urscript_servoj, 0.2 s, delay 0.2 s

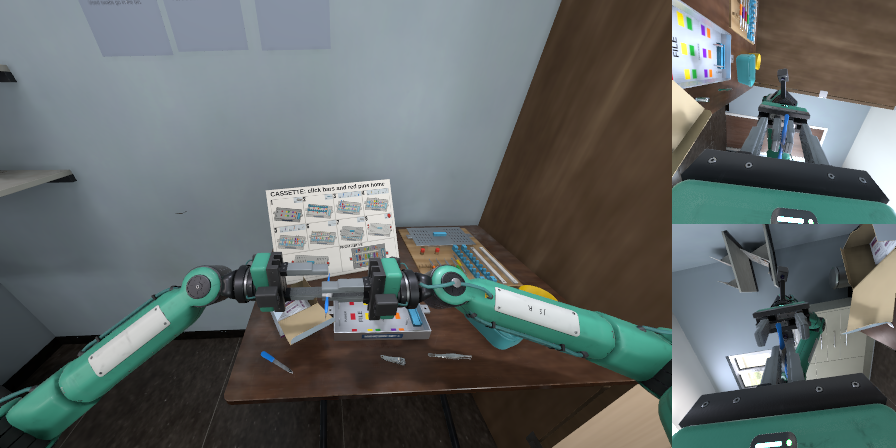R joints 62 52 -67 130 -46 20 -145, 432 -2 989, 0 100 0, 0 0 -100, 9. L joints 43 42 -42 125 114 -38 -131, 459 10 987, 1 -100 0, -1 0 100, 48. Torso joints 480. Base. Camera 145 -4 1296, 86 -3 -50, -4 -100 0
servoj([1.0839, 0.9030, -1.1662, 2.2662, -0.8081, 0.3481, -2.5339]) # right
rq_move(235) # right
servoj([0.7470, 0.7272, -0.7316, 2.1891, 1.9883, -0.6553, -2.2808]) # left
rq_move(144) # left
set_torso([0.480])
set_base([0.000, 0.000, 0.0000])

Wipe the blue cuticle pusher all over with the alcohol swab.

rq_move(237) # right
servoj([0.7488, 0.7211, -0.7260, 2.1762, 1.9946, -0.6650, -2.2950]) # left
rq_move(237) # left
set_base([0.000, 0.000, -0.0003])
